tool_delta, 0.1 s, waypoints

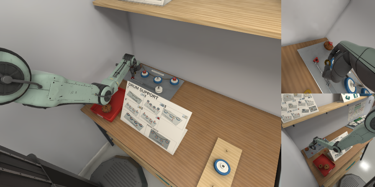R -130 763 880, -1 100 0, 20 0 98, 12, tips 22 34 129, 23 77 131, 8 54 79, -13 51 70. Base. Camera 855, -8 76 65, 99 10 0

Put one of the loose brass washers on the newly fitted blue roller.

R449503490500499512488t500502499i500495498m500500500r500500501 B499500500
